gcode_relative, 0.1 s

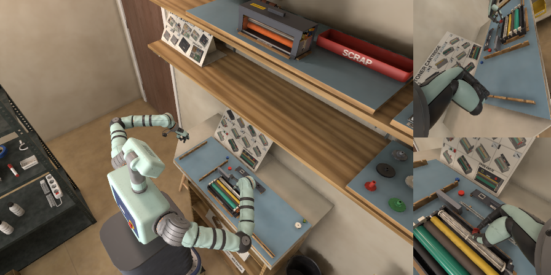R 522 -134 89, -35 39 -85, 94 19 -29, 4, tips 13 27 104, 13 49 105, 6 38 53. L 466 300 150, 1 -1 -100, -71 71 -1, 0, tips 18 -37 68, 15 -39 104, 5 -36 63. Base. Camera -89 -680 1418, 40 54 -74, 78 -63 -3

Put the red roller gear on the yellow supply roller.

T1 G91 G1 X-3.6 Y-14.0 Z-0.5 A2.1 B2.5 C-2.4 S0.0
